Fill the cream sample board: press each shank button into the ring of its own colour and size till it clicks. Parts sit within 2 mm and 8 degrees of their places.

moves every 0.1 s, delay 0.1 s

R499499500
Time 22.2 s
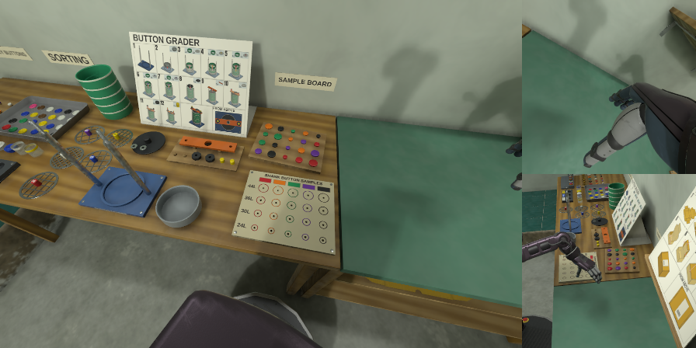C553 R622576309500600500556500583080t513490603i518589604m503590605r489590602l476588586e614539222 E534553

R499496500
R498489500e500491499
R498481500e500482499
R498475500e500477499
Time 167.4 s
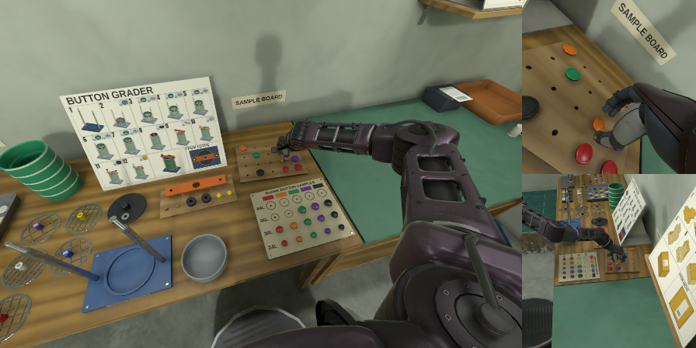C551 R523637378500600500479500598031t513517604i520561605m505562605r491534555l482533550e574566313 E480551

hold
hold
hold
R500499498
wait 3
R500507499t500505500i500495500m500495500
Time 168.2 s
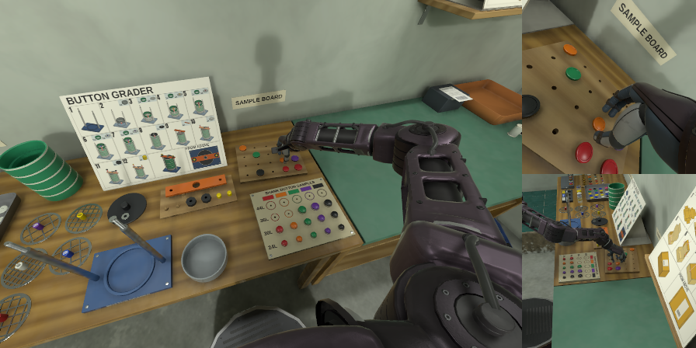C551 R523637378500600500478500598031t513517604i520561605m505562605r491534555l482533550e575567313 E480551

R500513499
R500511499i500495500m500495500
R499504499t500504500i500495500m500495500
Rt500504500i500495500m500495500
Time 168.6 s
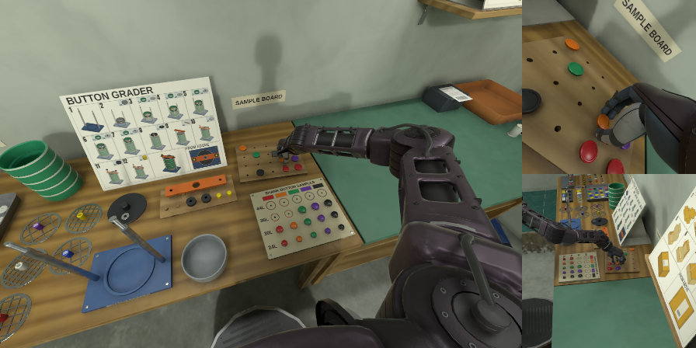C551 R523640378500600500478500598022t513521604i520556605m505557605r491534555l482533550e574568313 E480551

R499501499t500504500i500495500m500495500
Rt500500499i499500500m500494500
Rt500504499i499498499m500498499
Rt501509497i499496498m500497498r500500498l500500498
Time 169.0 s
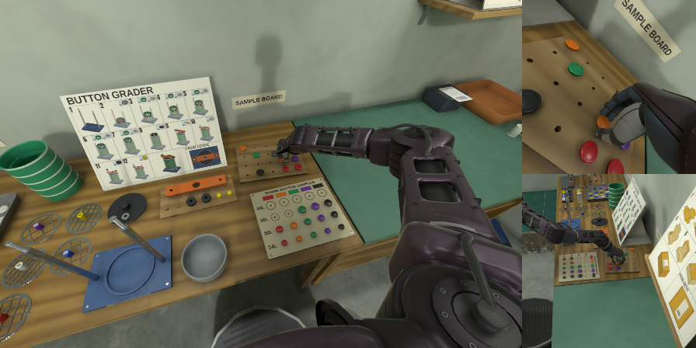C551 R523640378500600500478500598018t513522604i520554606m505552606r491534555l482533550e574568313 E480551

R500498498t501509498m500498498
R500492498r500500497
R500486496500499500500i499496499l501500498
R499483489500497500500r500500498
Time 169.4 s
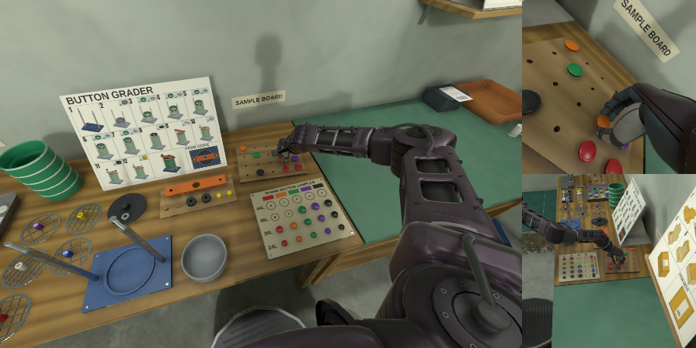C551 R523638378500600500478500598017t513523604i520553605m505553605r491534553l482533548e575567313 E480551

R500485477500492499500r500500498l501500498
R500488464500487500500
R501493454500483500500r500500498l500500498
R501496450500482500500
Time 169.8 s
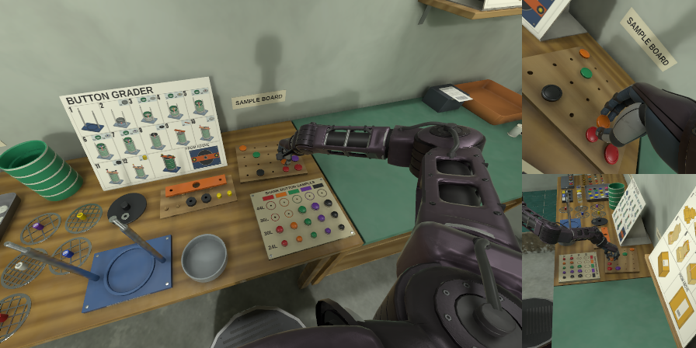C551 R523634368500600500467500594017t513523604i520553605m505553605r492534551l483533546e581565310 E480551

R500499449500481500500e524492482
R500500450499481500500e522492482
R500500450499481500500t500507499r500501499l500501499
R500500450499481500500
